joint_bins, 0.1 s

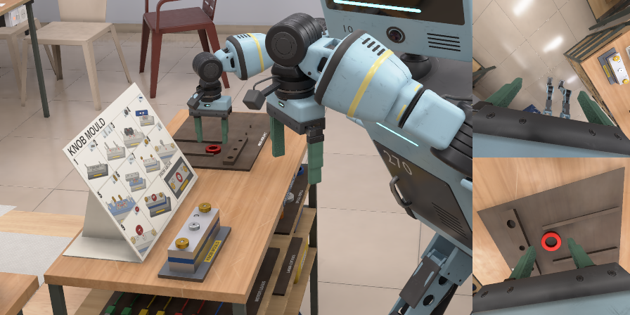R joints 102 106 -82 99 94 -82 -56, 306 -647 49, 0 1 -100, 75 -66 0, 62. L joints 149 32 -85 79 -66 114 -127, 508 200 365, 0 0 -100, 0 -100 0, 110. Torso joints 387. Base. Camera 1074 1230 920, -37 -83 -42, -90 43 -5

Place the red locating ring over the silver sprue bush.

126 127 125 128 128 132 128 145 128 128 128 128 128 128 128 255 128 128 128 128
